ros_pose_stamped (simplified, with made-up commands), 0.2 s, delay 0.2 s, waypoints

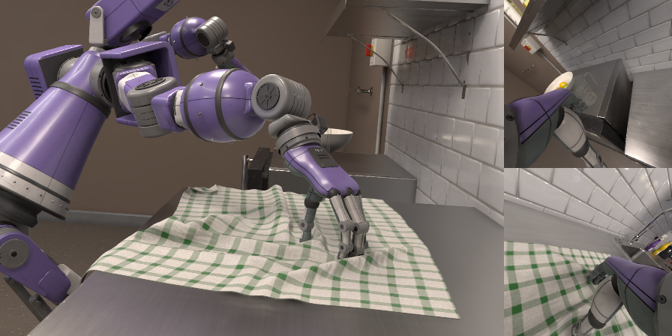R 0 -873 924, 0 -1 -100, -5 -100 1, 82, tips 14 -1 124, 21 96 126, 4 96 125, -12 96 122. L 475 -95 1074, 0 0 -100, -100 0 0, 96, tips 15 12 123, 21 -106 124, 4 -106 125, -13 -107 122. Camera -613 -1390 1144, 66 74 -15, 75 -66 6
right_pose: {position: {x: -0.0004, y: -0.8728, z: 0.9244}, orientation: {x: 1.000, y: -0.026, z: 0.000, w: 0.006}}
right_gripper: {position: 0.0820}
right_thumb: {thumb_x: 0.0136, thumb_y: -0.0013, thumb_z: 0.1243}
right_index: {index_x: 0.0210, index_y: 0.0955, index_z: 0.1256}
right_middle: {middle_x: 0.0039, middle_y: 0.0958, middle_z: 0.1250}
right_ring: {ring_x: -0.0125, ring_y: 0.0959, ring_z: 0.1218}
left_pose: {position: {x: 0.4751, y: -0.0953, z: 1.0737}, orientation: {x: 0.707, y: -0.707, z: 0.000, w: 0.000}}
left_gripper: {position: 0.0960}
left_thumb: {thumb_x: 0.0151, thumb_y: 0.0120, thumb_z: 0.1231}
left_index: {index_x: 0.0211, index_y: -0.1057, index_z: 0.1242}
left_middle: {middle_x: 0.0040, middle_y: -0.1062, middle_z: 0.1253}
left_ring: {ring_x: -0.0125, ring_y: -0.1069, ring_z: 0.1216}

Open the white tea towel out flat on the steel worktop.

right_pose: {position: {x: 0.0190, y: -0.8815, z: 0.9250}, orientation: {x: 0.999, y: -0.042, z: 0.000, w: 0.012}}
right_gripper: {position: 0.0798}
right_thumb: {thumb_x: 0.0152, thumb_y: 0.0014, thumb_z: 0.1246}
right_index: {index_x: 0.0210, index_y: 0.0957, index_z: 0.1256}
right_middle: {middle_x: 0.0037, middle_y: 0.0965, middle_z: 0.1251}
right_ring: {ring_x: -0.0124, ring_y: 0.0961, ring_z: 0.1218}
left_pose: {position: {x: 0.4754, y: -0.0957, z: 1.0736}, orientation: {x: 0.708, y: -0.707, z: 0.000, w: 0.000}}
